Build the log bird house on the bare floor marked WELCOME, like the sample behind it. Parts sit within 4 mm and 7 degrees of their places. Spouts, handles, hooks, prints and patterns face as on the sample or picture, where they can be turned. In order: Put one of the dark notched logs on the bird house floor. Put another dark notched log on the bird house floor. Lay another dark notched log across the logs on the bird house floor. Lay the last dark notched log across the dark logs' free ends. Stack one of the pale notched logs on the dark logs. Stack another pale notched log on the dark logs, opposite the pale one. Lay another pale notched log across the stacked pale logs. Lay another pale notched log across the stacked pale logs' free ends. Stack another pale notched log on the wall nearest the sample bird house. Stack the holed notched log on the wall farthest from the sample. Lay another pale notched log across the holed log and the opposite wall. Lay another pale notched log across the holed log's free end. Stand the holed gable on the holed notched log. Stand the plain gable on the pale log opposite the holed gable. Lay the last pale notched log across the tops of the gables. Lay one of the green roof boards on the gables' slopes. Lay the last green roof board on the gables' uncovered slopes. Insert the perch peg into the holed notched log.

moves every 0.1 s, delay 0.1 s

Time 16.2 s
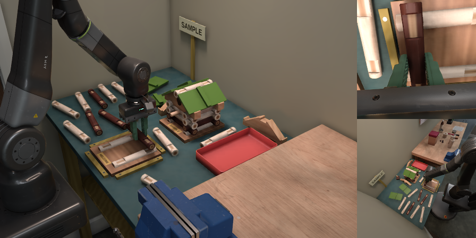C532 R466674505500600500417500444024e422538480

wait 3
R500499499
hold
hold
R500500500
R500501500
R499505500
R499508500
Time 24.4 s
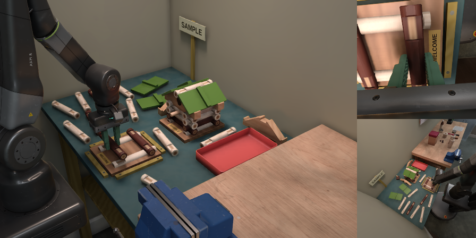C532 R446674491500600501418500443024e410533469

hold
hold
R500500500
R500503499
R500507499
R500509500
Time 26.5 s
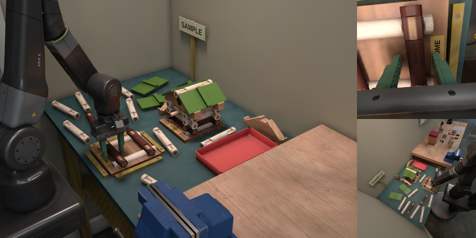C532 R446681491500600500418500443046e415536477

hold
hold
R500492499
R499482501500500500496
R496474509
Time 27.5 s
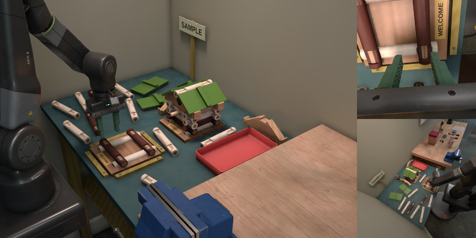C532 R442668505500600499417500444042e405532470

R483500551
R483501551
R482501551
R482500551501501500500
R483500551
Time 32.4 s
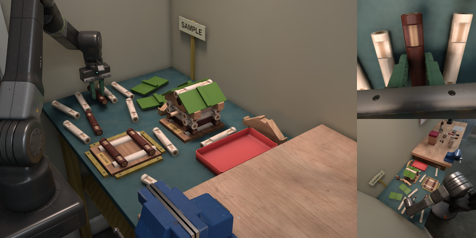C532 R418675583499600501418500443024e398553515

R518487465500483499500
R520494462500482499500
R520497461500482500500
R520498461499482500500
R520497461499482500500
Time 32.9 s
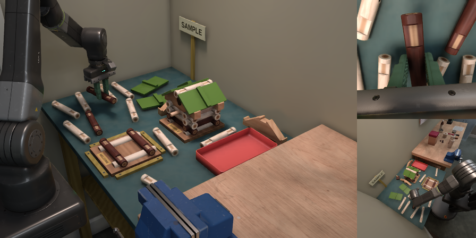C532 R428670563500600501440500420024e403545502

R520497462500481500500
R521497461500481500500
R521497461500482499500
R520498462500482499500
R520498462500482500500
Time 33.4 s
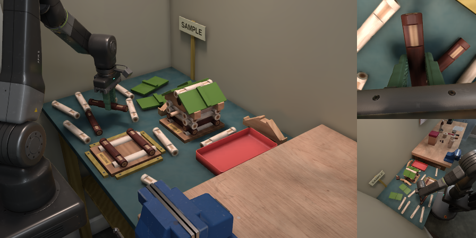C532 R439669542500600501471501404024e407539491

R520497461499482500500
R520497461499481499500
R520498462500481499500
R520498462500482500500
R520498462500482500500
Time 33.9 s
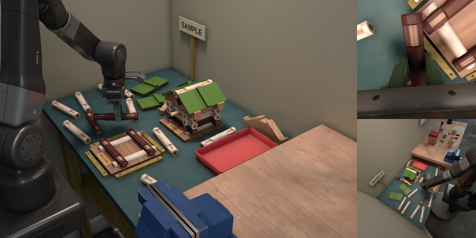C532 R448668523500600501503501400024e410536481

R520497462500481499500
R520497462499481499500
R520497462499482500500
R519499463499482500500
R518501465500483499500
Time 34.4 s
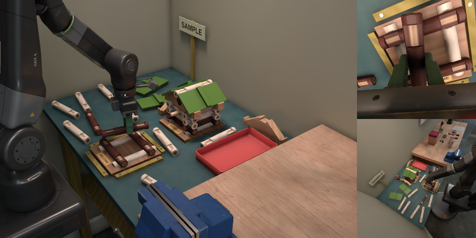C532 R459667502499600501537501407024e413534472

R516504469500485499500
R511509480499490500500
R505512492499496500500
R501509498
hold
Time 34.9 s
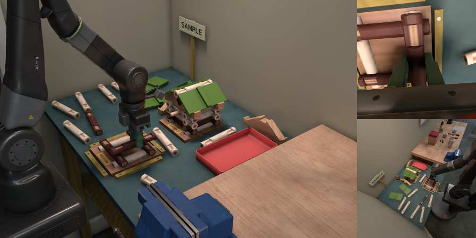C532 R466671489499600500556501417024e419535469

hold
hold
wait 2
R499500501
hold
hold
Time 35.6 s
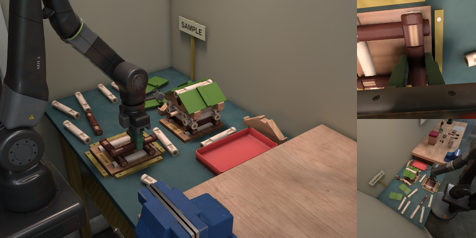C532 R466672489500600500556500417024e419535470

hold
R499504500
R499509500
R499510500
R500509500
R500507500
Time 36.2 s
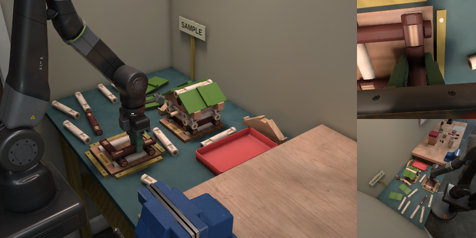C532 R465675489500600500556500417024e422536472

R499506499500499500522
R499504499
R500501500
hold
hold
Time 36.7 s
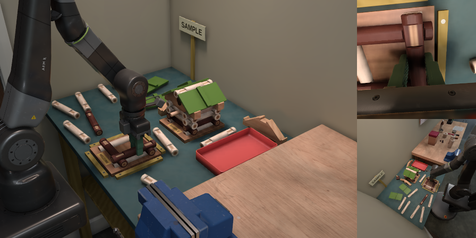C532 R465677489500600500557500418028e424537474

hold
hold
hold
R499491500
R498482501
R494475506500495499500
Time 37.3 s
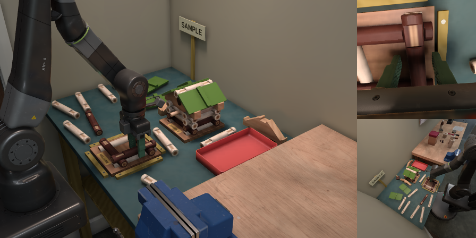C532 R465676489500600500557500418046e423537473

R488473512500490500500
R482481517500485500500
R479491521500482500500
R478498523500481500500
R478501524500481500500
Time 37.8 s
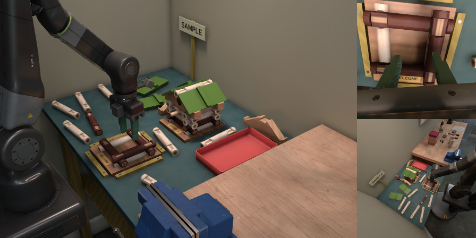C532 R458666497500600500573500432046e411533468

R478502524500481500500
R478502523500481501500
R478501523501481501500
R479501523501482500500
R479501523500482500500
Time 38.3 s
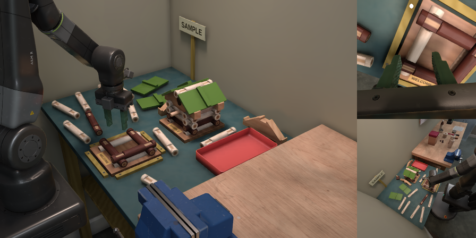C532 R447667511500600500593500463046e407533473

R478501523500481500500
R478501523500481500500
R478502523501481501500
R479502523501481501500
R479501523500481500500
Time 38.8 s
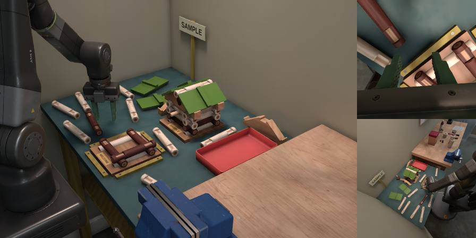C532 R435668524500600500600500498046e403534479

R478501523500481500500
R478502523500482500500
R479504522500482500500
R481507521501483501500
R488511513501489501500
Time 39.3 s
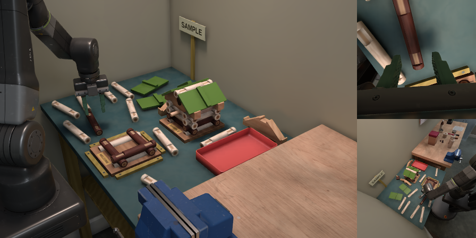C532 R424669537501600500594499533046e399537486

R495513506500495500500
R498508501500498500500
hold
hold
hold
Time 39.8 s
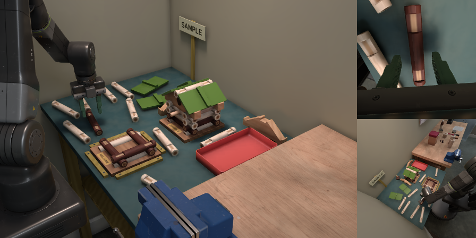C532 R420674542500600500590500544046e398539492

hold
hold
R501500498
hold
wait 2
R500506499
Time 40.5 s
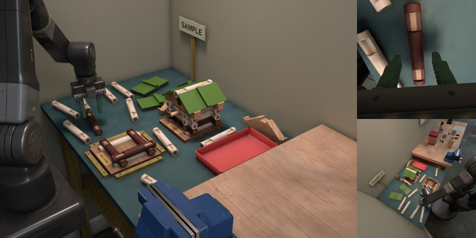C532 R420674541500600500590500544046e398539492

R501513499
R501517499
R500518500
R500516500
R500512499
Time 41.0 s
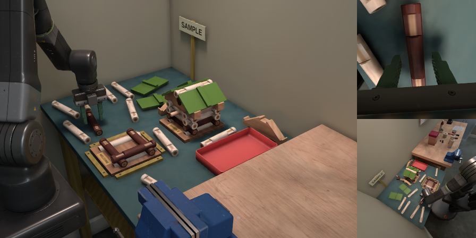C532 R420682541500600500590500544046e399542499

R500506498
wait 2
R500499499500500500460
R500499499500500500460
R500499500500500500460
hold
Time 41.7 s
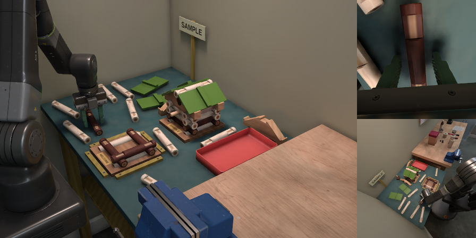C532 R420684541500600500590500544046e399544502

R500500499
R500500499500500500473
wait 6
R501492499
R501483498500501500500
R504475494500506500500
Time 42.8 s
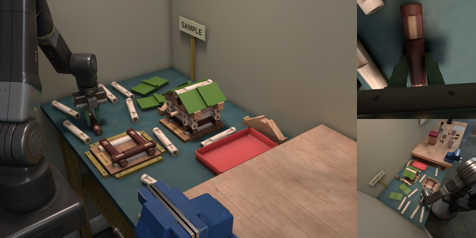C532 R420683541500600500590500544024e399544501

R508472491501511500500
R511478487501515500500
R513486485500517500500
R514492485499518500500
R514495485500519500500
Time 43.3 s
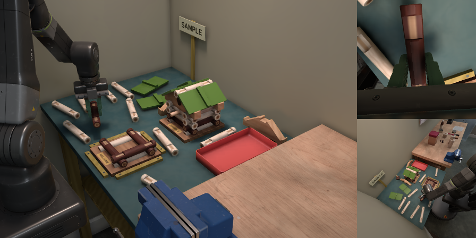C532 R425671536500600501597500523024e400537488

R513497485500519500500
R513497484500518500500
R513497485500518500500
R514497485500519500500
R514498485500519500500
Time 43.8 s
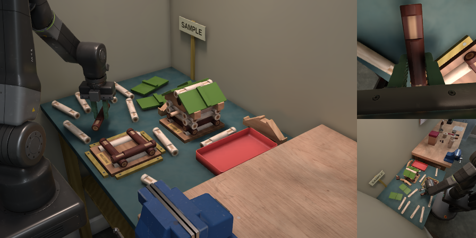C532 R432669528500600500599500487024e403535482

R513498485500518500500
R513497485500518500500
R513497484500518500500
R513497484500518500500
R514497485499519500500
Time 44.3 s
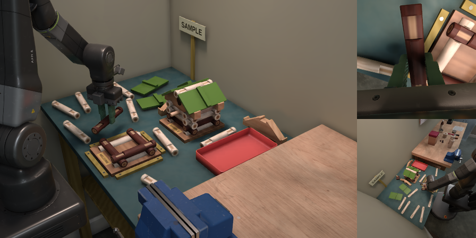C532 R439668519500600501589501454024e405534477

R514497485499519500500
R513498485500518499500
R513500485500518499500
R512504486500517500500
R509509490500512500500
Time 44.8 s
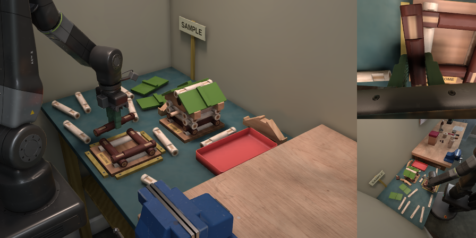C532 R446667511500600500567500425024e407534474

R505512495500507500500
R501508498
hold
hold
hold
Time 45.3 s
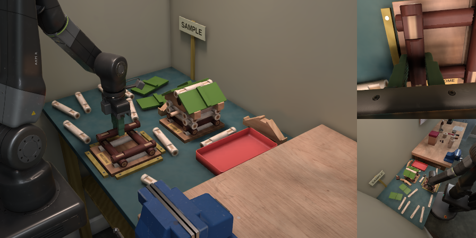C532 R449672508500600500557500418024e411535476

hold
hold
hold
R500500500
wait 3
R499504500
R499509500
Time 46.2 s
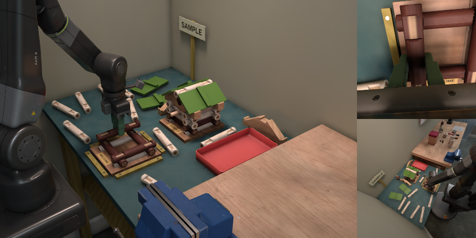C532 R449672509500600500557500418024e411535477

R500511499
R500509499
R500507500
R499507499500500500522
hold
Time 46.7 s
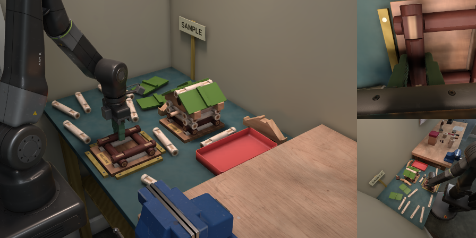C532 R449677509500600500557500418024e414537481

hold
R500501500
hold
hold
hold
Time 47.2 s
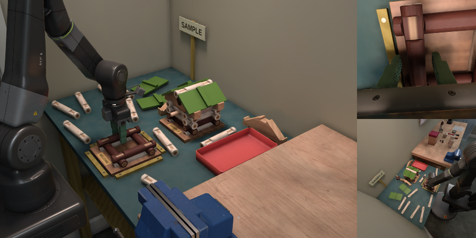C532 R449678509500600500557500418046e414537482

hold
R500492499
R499483500500501500500
R493475505500504500500
R487472511500508500500
R479480518500512500500
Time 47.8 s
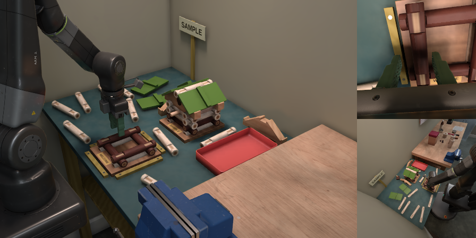C532 R447670510500600500553500415046e410535477

R473491524500516500500
R470498527500518500500
R470501526500518500500
R470502526500518501500
R470501526501519501500
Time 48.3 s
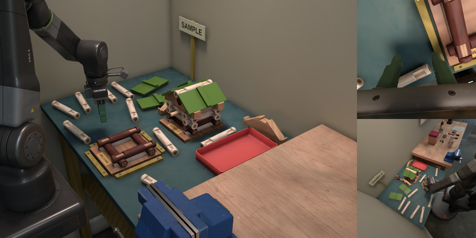C532 R432666524501600499525499403046e402534476

R470501526501519500500
R470502526500518500500
R471501526500518501500
R471501526501518501500
R471501526501518500500
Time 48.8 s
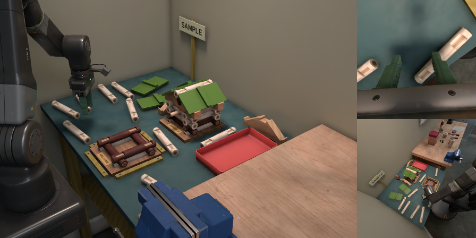C532 R416667539500600499489499401046e396536484

R470501526500518500500
R470501526500518501500
R471501525501518501500
R471501525501518500500
R471502525500518500500
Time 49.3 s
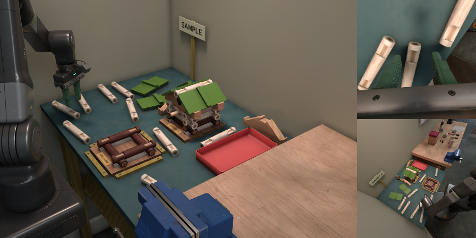C532 R398668556500600500453500412046e388540495

R473505524500517501500
R476508521501515501500
R485510513501510500500
R494512505
R499508500
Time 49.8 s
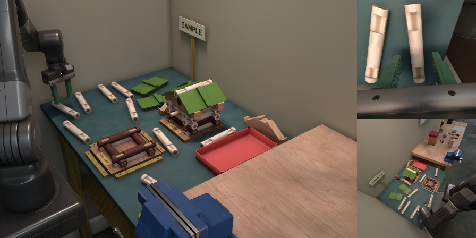C532 R388672566500600500435500424046e383545502

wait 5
R501499499
hold
hold
R501506499500501500500
R501513499
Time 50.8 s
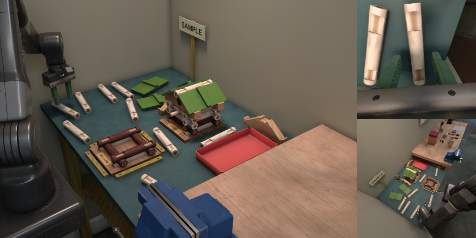C532 R388674566500600500435500424046e383546504

R501518499
R501519499
R500516499
R500511499
R500506499
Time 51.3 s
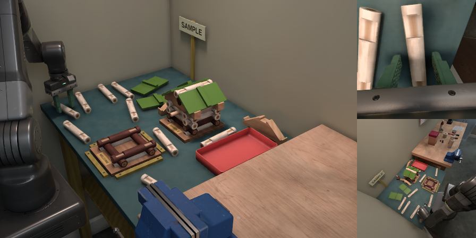C532 R389682566500600500434500425046e382550510

hold
hold
R501499499500500500460
R501499499500500500460
R500499499500500500460
hold
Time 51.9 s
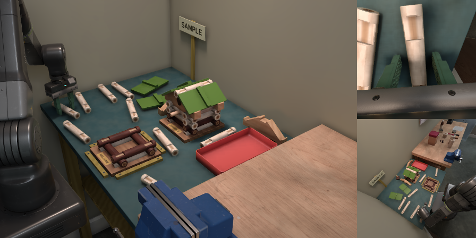C532 R389684566500600500434500425038e382551511

R500499499500500500473
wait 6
R500492499
R501483498
R506473493
R512469485500501501500
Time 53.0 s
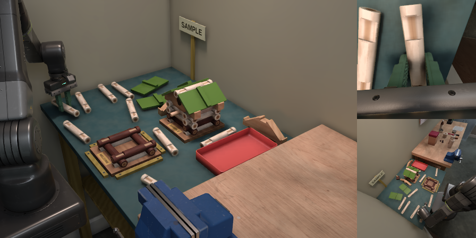C532 R389681565500600500434500425024e382549508

R521476473500503501500
R529486464500504500500
R533492460500504499500
R533494459500504499500
R533495459500504500500
